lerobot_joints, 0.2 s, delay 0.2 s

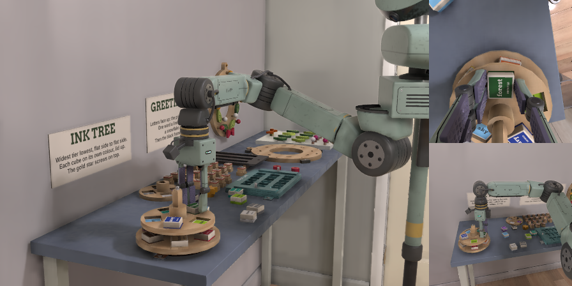R joints 35 110 -82 107 -69 92 18, 655 173 85, 0 0 -100, -82 57 0, 37. Torso joints 560. Camera 445 1316 450, 14 -97 -19, -99 -14 0
{"j1.pos": 34.8, "j2.pos": 110.0, "j3.pos": -81.6, "j4.pos": 106.7, "j5.pos": -68.6, "j6.pos": 91.7, "j7.pos": 18.3, "grip.pos": 31, "t1.pos": 560.2}

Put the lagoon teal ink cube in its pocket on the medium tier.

{"j1.pos": 34.9, "j2.pos": 110.6, "j3.pos": -80.7, "j4.pos": 106.1, "j5.pos": -67.8, "j6.pos": 92.5, "j7.pos": 17.9, "grip.pos": 40, "t1.pos": 560.3}
